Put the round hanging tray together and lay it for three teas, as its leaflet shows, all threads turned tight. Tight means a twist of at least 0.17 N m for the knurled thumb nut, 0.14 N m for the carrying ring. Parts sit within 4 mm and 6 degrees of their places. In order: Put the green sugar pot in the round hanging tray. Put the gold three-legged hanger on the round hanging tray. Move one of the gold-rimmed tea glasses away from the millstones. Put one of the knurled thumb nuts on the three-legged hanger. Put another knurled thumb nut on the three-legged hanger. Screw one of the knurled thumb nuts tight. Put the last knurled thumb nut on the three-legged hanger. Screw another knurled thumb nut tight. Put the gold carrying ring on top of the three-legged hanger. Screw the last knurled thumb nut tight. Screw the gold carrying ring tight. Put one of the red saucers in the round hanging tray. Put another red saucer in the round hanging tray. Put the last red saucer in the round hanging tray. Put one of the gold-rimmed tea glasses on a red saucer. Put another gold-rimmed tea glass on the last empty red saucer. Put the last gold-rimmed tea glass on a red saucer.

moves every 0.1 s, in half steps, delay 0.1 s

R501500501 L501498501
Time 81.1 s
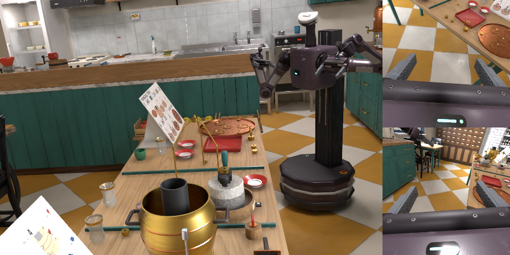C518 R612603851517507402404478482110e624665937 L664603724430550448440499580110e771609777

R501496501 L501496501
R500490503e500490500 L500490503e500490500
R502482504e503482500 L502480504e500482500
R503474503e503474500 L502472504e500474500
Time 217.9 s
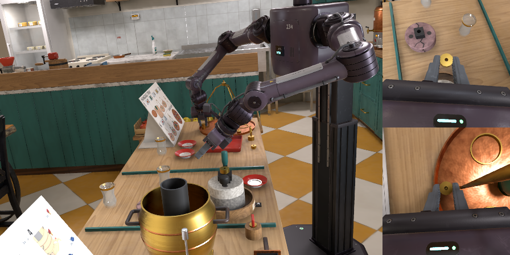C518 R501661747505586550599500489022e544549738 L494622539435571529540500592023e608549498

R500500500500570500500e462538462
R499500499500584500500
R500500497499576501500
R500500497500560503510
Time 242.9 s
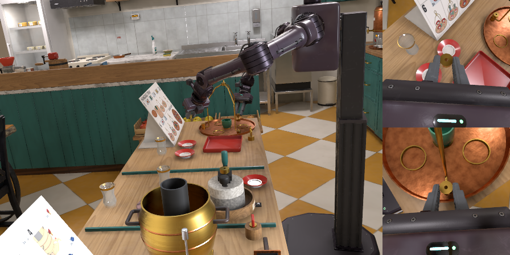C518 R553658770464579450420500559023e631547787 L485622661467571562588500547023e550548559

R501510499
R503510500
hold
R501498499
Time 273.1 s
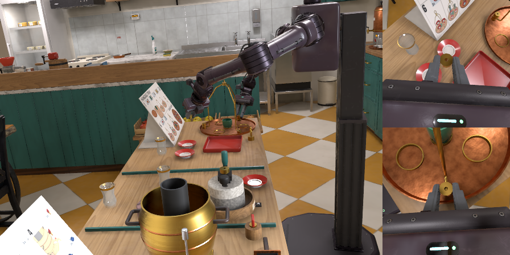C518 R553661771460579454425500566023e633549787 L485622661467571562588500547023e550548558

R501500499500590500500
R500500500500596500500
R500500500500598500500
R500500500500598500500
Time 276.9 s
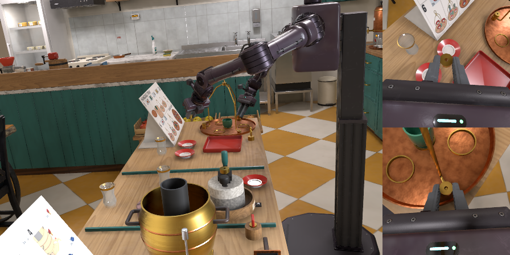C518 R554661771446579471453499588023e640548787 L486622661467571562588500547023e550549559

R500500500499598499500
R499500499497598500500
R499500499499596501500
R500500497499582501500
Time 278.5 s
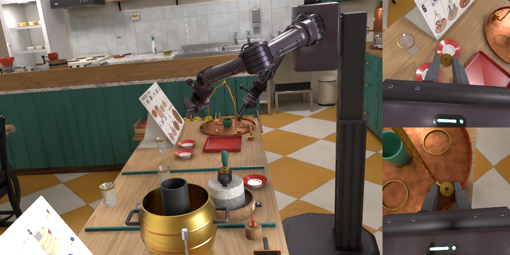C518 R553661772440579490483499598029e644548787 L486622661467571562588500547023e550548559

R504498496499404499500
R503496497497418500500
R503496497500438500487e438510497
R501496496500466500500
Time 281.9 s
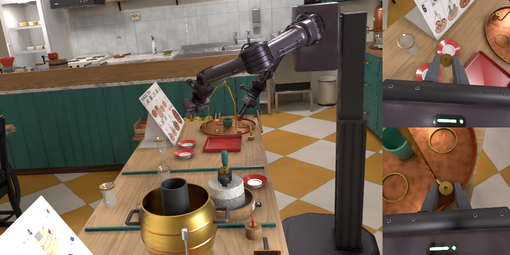C518 R554662772441579484474500596029e643548787 L486622661467571562588500547023e550548559

hold
hold
hold
R501498499500502500500
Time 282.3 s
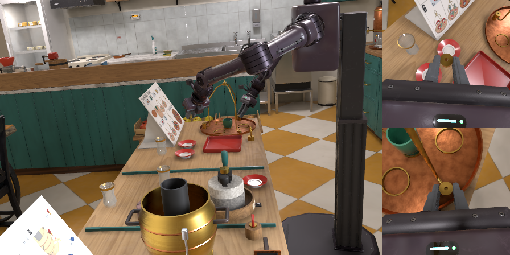C518 R554661772442579480468501595023e643548787 L485622661467571562588500547023e550548559

R501498499500512500500
R501498499500526500500
R500498497500540500500
R499498499500548500500
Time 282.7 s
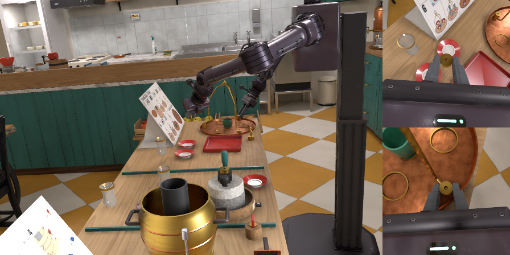C518 R554661772440579488481500598023e644548787 L486622661467571562588500547023e550548559

R499498499500550500500
R499498499500550500500
R499498499499544501500
R499498499499534501500
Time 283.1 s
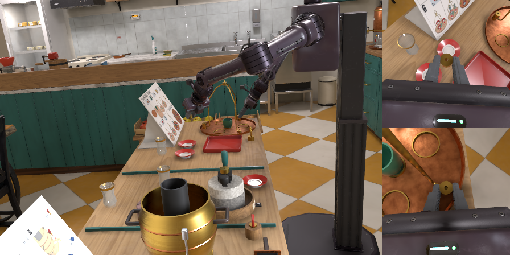C518 R554661772440579511518500598023e644549787 L485622661467571562588500547023e550548559

R499498499499520501500
hold
hold
R499498499500516503500
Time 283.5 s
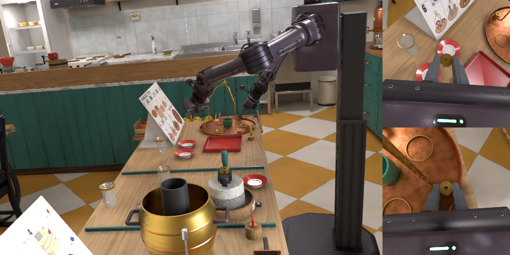C518 R554661772441579517528500596023e642551787 L486622661467571562588500547023e550548559

R497496500500530503500
R497496500499538501500
R497496500500542500500
R499496499500538500500e472518495
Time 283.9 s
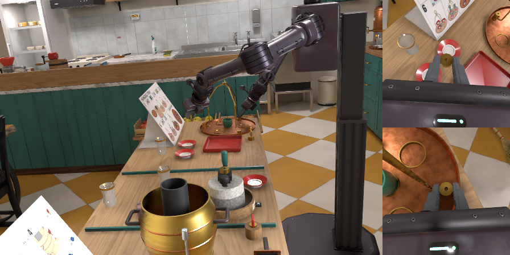C518 R554661772446579530548500588024e640553786 L485622661467571562588500547023e550548559

R499496499500530503510
R499496499500518503505
hold
hold
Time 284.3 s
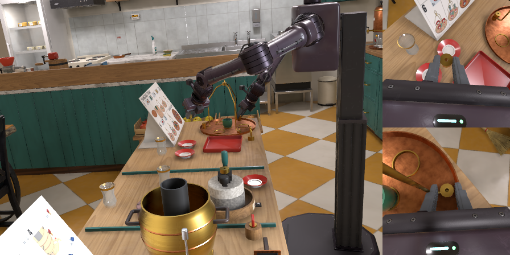C518 R553661772452579539563501577034e637556785 L485622661467571562588500547023e550549559

R503500500
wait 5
R503498500
hold
R503498500
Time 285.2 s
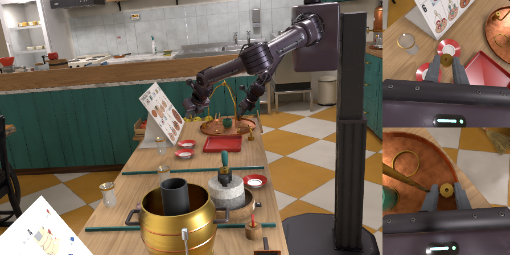C518 R553661772452579539563501577029e636556785 L485622661467571562588500547023e550549559

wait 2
R508488494501500499500
R514478488
R518470484
R522468479500498500500
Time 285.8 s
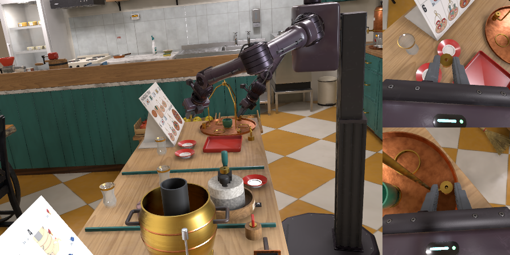C518 R555658771452579539563500577029e638555786 L485622661467571562588500547023e550549559

R519472468497486497500
R515480454495474493500
R513484436494460489500
R514486423494448486513
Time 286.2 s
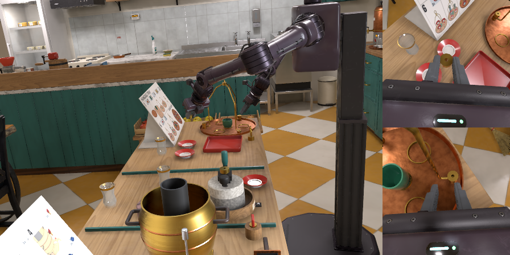C518 R559653762450581531552499585029e642551787 L485622661467571562588500547023e550549559

R514486417494442486500
R512484419495442485500
R511482420497442483500
R511480423498442482500
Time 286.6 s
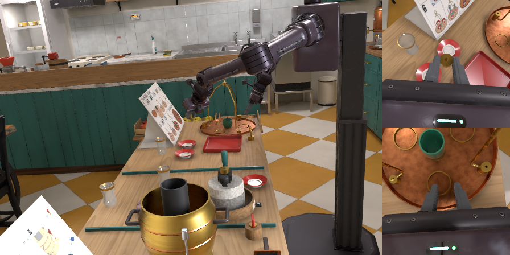C518 R561649745452588506511499599035e644548787 L486622661467571562588500547023e550549559

R508476426499442483500
R506476429502444483500e452506502
R506474429504442484500
R506472432506442484500
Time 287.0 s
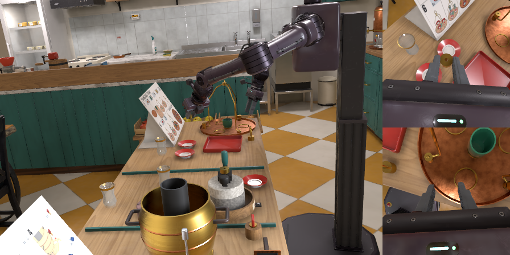C518 R563644729466593488467500594042e637549787 L485622661467571562588500547023e550548559

R504474433508442486500
R502478433509442487500
R500486435512442487500
R499494434514444488500
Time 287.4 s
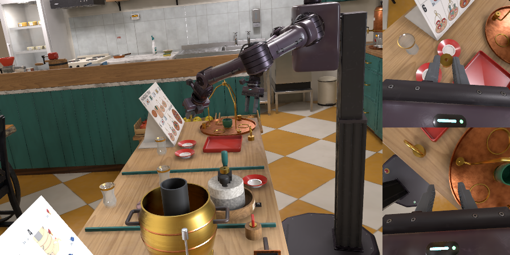C518 R563639714483597482429500570042e621552784 L485622661467571562588500547023e550548559

R496504431515444490500
R493512431517444491500e383502432
R490520431517444494500e378476420
R489528435518448495500e388472410
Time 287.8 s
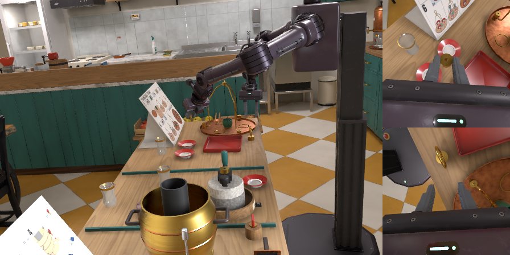C518 R562641699497599490406500534042e597555773 L485622661467571562588500547023e550548559

R491528448514458497500e416482414
R493524461510470498500e444486434
R499512480506484500500e469490460
R501502496
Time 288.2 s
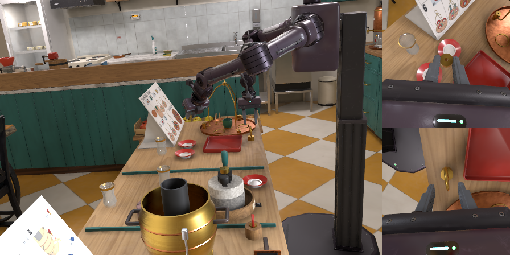C518 R559647688501600500400501505042e578550755 L485622660467571562588499547023e550548558

hold
hold
R501516501
R500536500499498501500
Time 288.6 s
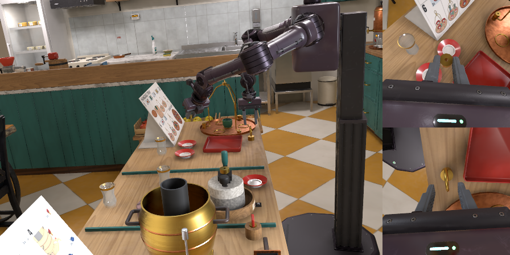C518 R559648688500600500400500505042e577550754 L485622661467571562588500547023e550548558

R501550501
R501556501
R501554501
R503546503
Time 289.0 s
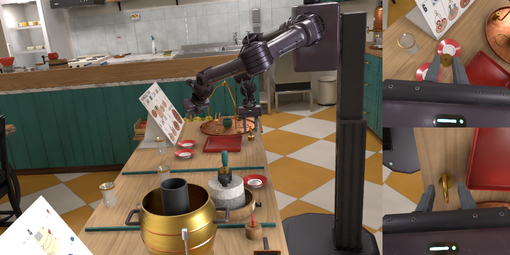C518 R559659688500600500400500504042e577555752 L485622660467571562588500547023e550548558

R504536501
R503528500
R501514501
hold
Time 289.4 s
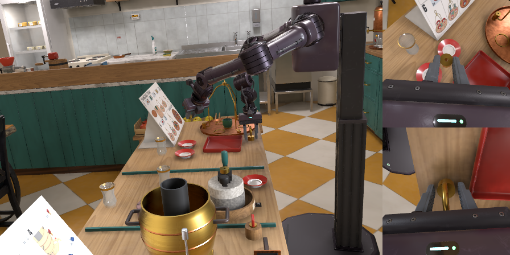C518 R559667688500600500400500504042e578559750 L485622660467571562588500547023e550548558

hold
R501498501500500500482
hold
hold
hold
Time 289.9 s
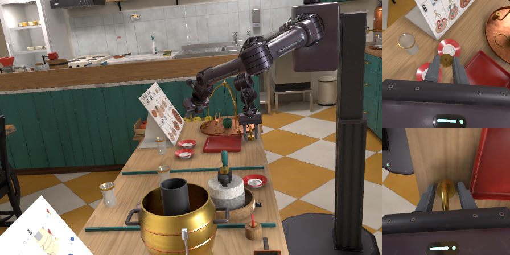C518 R559667688500600500400500504040e578560750 L485622660467571562588500547023e550548558

hold
hold
hold
R503500500500500500490
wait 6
R504486501
R503472503501500501500 L506500503
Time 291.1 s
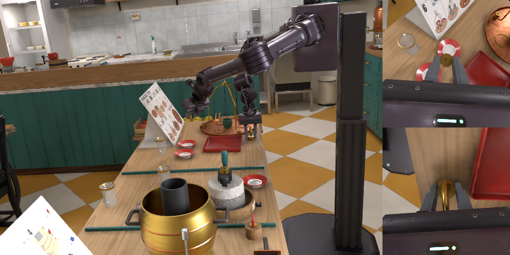C518 R559667688500600500400500504032e578560750 L485622660467571562588500547023e550548558

R500456511 L519506512500496500500
R502440524 L535516527499494501500
R504424539500502500500 L554528542499490501500
R505414554 L569536553500486500500
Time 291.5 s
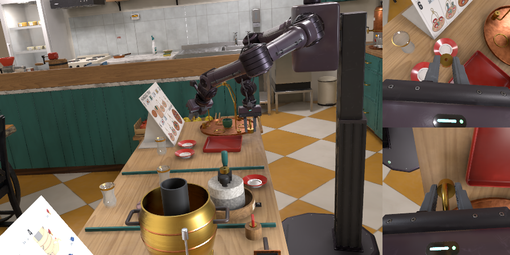C518 R559656692499600500400499504032e578555754 L490625664465571561587500550023e550550559

R505410562500502500500 L576538556500486500500
R504410564 L576536556501486501500
R501410564500502500500e536424544 L576536556501488501500
R497410562 L579538556500488500500
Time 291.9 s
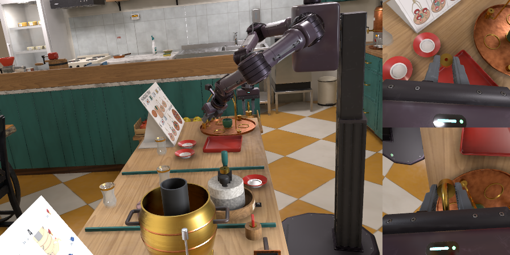C518 R559636705499600500400499505032e586542767 L506634677458571557581500559023e549557564

R495410561e542414531 L580536555500488500500
R495410561e545410525 L581534556499488501500e494546557
R491410563e549412518 L580534555499490501500e494542563
R487412564500502497500e550426514 L580534555500492500500
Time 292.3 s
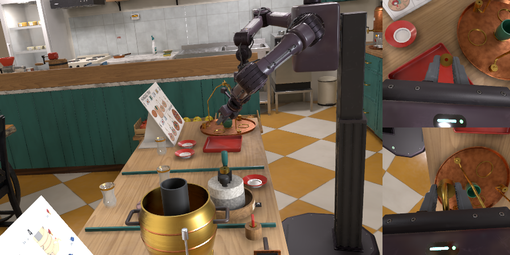C518 R558616719499600500400499506032e596523775 L524642689453571553575500566023e548568575

R479418567501504499500e546442510 L579534556501492501500
R469422569500506500500e540450504 L577534558501494501500
R463430572500506500500e530462500 L576536556500496500500
R462438571500506500500e518468495 L571534552
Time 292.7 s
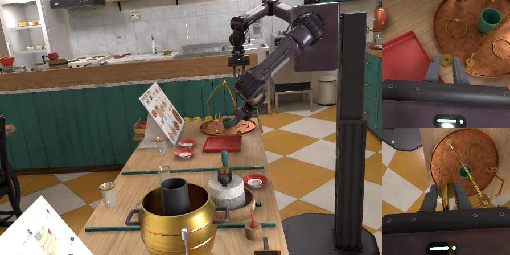C518 R552599734499600499400500509032e607509778 L540650702450571550571500570023e548577590

R467450556501506499500e507470490 L558526543500498500500
R475462539501506501500e500476489 L542518531
R487478518 L525510515
R497492503
